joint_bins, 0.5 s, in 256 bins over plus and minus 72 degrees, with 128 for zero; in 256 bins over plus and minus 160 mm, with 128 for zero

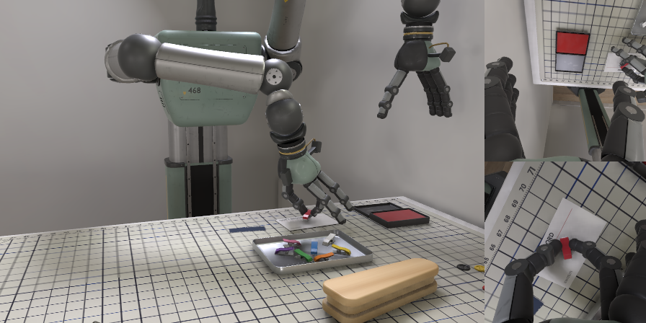R joints 91 3 -100 72 -65 20 127, 526 123 30, -17 33 -93, 81 58 6, 8, tips 0 -13 145, 23 90 138, 0 12 146, -23 90 138. L joints 135 -15 129 86 68 45 -65, 578 342 249, 0 0 -100, 0 -100 0, 126, tips 0 76 145, 23 -74 147, 0 -74 147, -23 -74 147. Torso joints 746. Camera 1391 -295 331, -94 29 -20, 29 96 -1

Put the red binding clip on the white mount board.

127 127 127 127 128 127 127 0 128 128 128 128 128 128 128 128 128 128 128 128 128 128 128 128 128 128 128 255 128 128 128 128 128 128 128 128 128 128 128 128 128
